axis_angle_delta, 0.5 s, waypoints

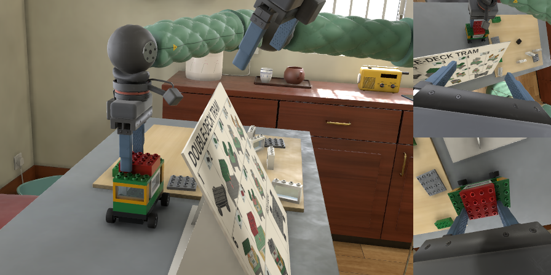R 979 145 115, -1 0 -100, 32 95 0, 63. L 788 305 349, 26 -43 -87, -67 -73 16, 110. Base. Camera 997 1031 440, -17 -94 -30, -99 16 5

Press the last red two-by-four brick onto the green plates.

right position: 0.1 0.1 -0.2; rotation: -0.03 -1.00 0.09 0.4; gripper: 5.1
left position: 0.1 0.0 -0.1; rotation: 0.91 -0.35 -0.22 0.2
base: 0.0 0.0 0.0
